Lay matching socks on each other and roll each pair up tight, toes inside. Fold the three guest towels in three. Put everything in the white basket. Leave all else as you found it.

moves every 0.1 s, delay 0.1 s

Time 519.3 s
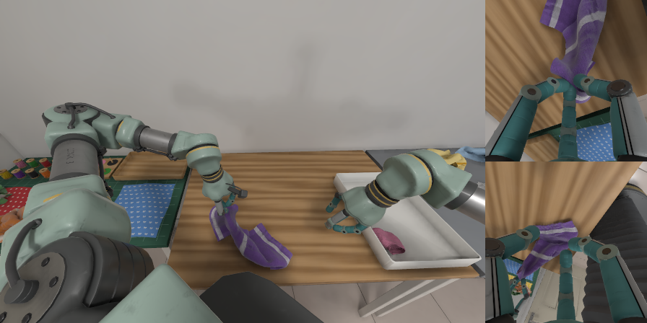C540 R562615322472595513485509402031t500453646i510506647m490506647e616560254 L484622344517598510496511401004t500520646i504499645m495503647e405549339 E537539

R484509505500501494500 L474521505497501498500
R485510505499500494500 L473520505497501498500
R485510505499500495500 L473520505498500498500
R485510506498500495500 L472519505498500498500
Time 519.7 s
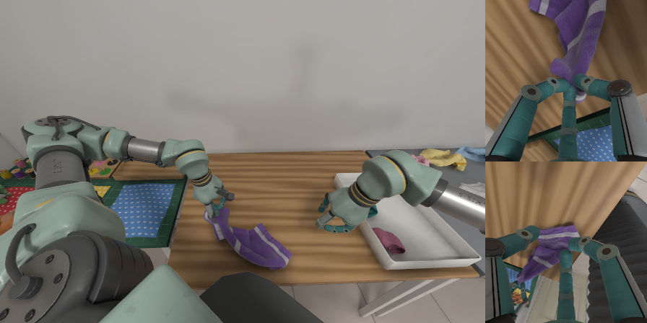C540 R557618324479597513485510402031t500453646i510506647m490506647e612560259 L476629346520598507495508400004t500520646i504499645m495503647e397554333 E537539

R484511506498500496500 L472519505498500498500
R484511506498500496500 L471518505497500498500
R484511506498500496500 L471518506497501498500
R484512505498501495500 L471518506497500498500
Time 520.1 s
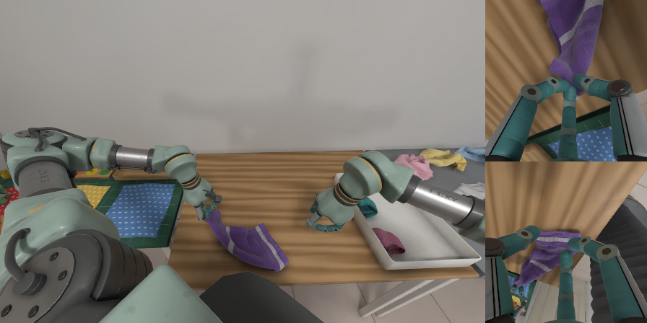C540 R553622326484598511486509401031t500453646i510506647m490506647e607560265 L467635348522597504495505400004t500520646i504499645m495503647e390557326 E537539

R484512505498501495500 L471517505498500498500
R484512505499500495500 L471517505498500498500
R484511505499500496500 L472516505498500498500
R486511505499500496500 L474514505498501499500
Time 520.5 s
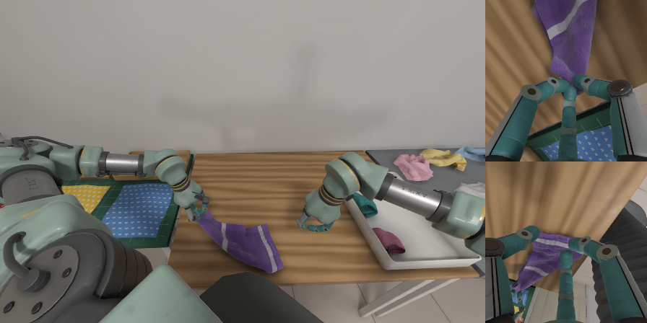C540 R548626328489599509486507401031t500453646i510506647m490506647e601561270 L459641350524597501495502400004t500520646i504499645m495503647e385559320 E537539

R488509504499500497500 L478511504498501499500
R491507503 L483508503
R494504502 L489504501
R496501500500500499500
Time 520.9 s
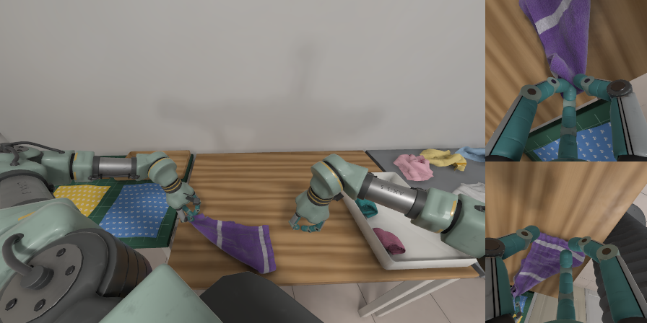C540 R544630330492599508486506401031t500453646i510506647m490506647e596562273 L451646351526597498494500400004t500520646i504499645m495503647e383560316 E537539

hold
L500499499
L500499499
hold
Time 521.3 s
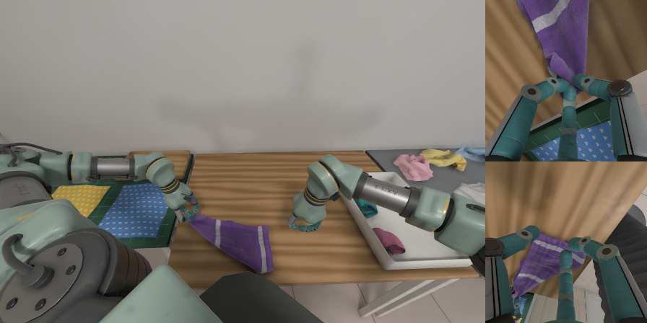C540 R543630330493599507486506401031t500453646i510506647m490506647e595562274 L450646352526597498494500400004t500520646i504499645m495503647e382560316 E537539

hold
R496500499
R492502500500499500500
R485505500499498499500
R481508501499497499500
R476510501499496499500
